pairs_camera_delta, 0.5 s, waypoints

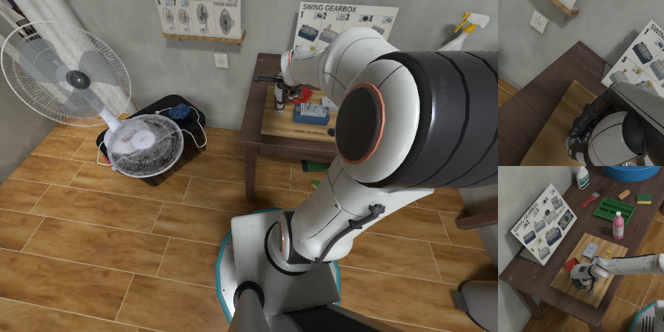R 133 -254 775, 1 51 86, 15 -85 50, 6, tips 21 52 177, 34 79 179, 9 80 178, -14 57 94, -31 56 84. Camera 1307, 0 -51 -86

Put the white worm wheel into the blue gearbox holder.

position x=+1 y=-5 z=-9 grip=-6 thumb thumb_x=+1 thumb_y=+10 thumb_z=-4 index index_x=-2 index_y=-5 index_z=-2 middle middle_x=+0 middle_y=-4 middle_z=-2 ring ring_x=+0 ring_y=+0 ring_z=-5 little little_x=+2 little_y=+1 little_z=-5
